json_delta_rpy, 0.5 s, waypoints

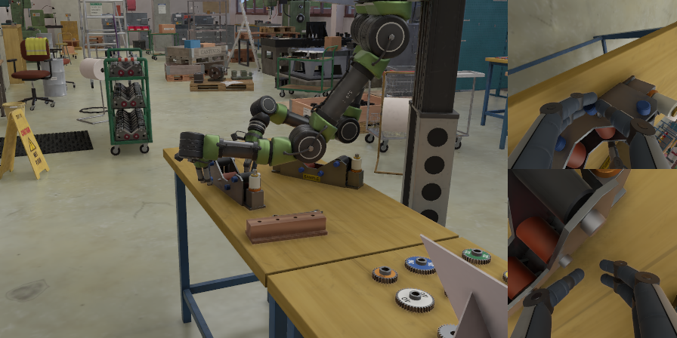R 500 69 44, 16 5 -99, -8 -99 -6, 22, tips 0 -20 146, 12 19 146, -12 19 147. L 621 180 55, -4 -51 -86, 10 -86 50, 4, tips 0 12 145, 12 -2 144, -12 -16 147. Base. Camera 234 1744 595, 14 -94 -30, -99 -15 0

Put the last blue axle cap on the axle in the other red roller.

{"right": {"thumb": {"thumb_x": 0.0, "thumb_y": 0.1, "thumb_z": 0.0}, "index": {"index_x": 0.0, "index_y": 0.4, "index_z": 0.0}, "middle": {"middle_x": 0.0, "middle_y": -0.1, "middle_z": 0.1}}, "left": {"position": {"x": -3.7, "y": -11.8, "z": -13.6}, "rotation": {"roll": -9.3, "pitch": 9.1, "yaw": -5.1}, "grip": 0.00, "thumb": {"thumb_x": 0.0, "thumb_y": -6.0, "thumb_z": -2.4}, "index": {"index_x": 0.0, "index_y": 0.1, "index_z": 0.0}, "middle": {"middle_x": 0.0, "middle_y": 10.5, "middle_z": -3.9}}}
